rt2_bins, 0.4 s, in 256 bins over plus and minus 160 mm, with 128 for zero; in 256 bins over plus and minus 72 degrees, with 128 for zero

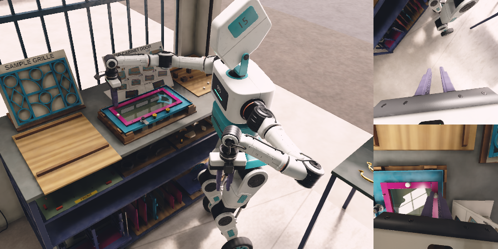R 615 -365 88, 0 0 -100, 27 -96 0, 14. L 260 420 168, 0 0 -100, -98 22 0, 27. Base. Camera 652 1183 1123, -23 -76 -61, -97 26 4

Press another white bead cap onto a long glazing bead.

0 128 128 122 128 128 128 255 128 128 128 128 128 128 201 128 128 128
